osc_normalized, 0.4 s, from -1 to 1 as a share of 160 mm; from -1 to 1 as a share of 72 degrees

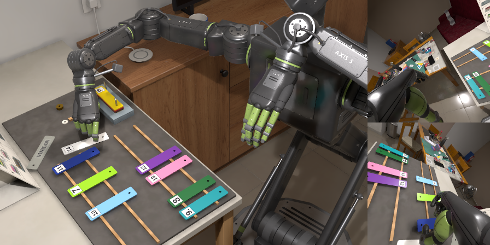R 463 -430 936, -1 -1 -100, 67 74 -2, 30, tips 16 16 107, 16 78 108, 6 44 74, -10 40 66, -21 39 60. L 366 92 1191, 0 0 -100, -100 0 0, 96, tips 15 12 123, 21 -106 124, 4 -106 125, -13 -107 122, -28 -104 102. Base. Camera 1088 570 1945, -53 -54 -65, -67 74 -6

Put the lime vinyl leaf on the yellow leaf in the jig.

[0.279, 0.238, -0.156, 0.005, -0.001, 0.225, 0.38, 0.000, 0.000, 0.000, 0.000, 0.000, 0.000, 0.000, 0.000, 0.000, 0.000, 0.000, 0.000, 0.000, 0.000, 0.000, 0.000, 0.000, 0.000, 0.000, 0.000, 0.000, -1.00, 0.000, 0.000, 0.000, 0.000, 0.000, 0.000, 0.000, 0.000, 0.000, 0.000, 0.000, 0.000, 0.000, 0.000, 0.000, 0.000, 0.000, 0.000]
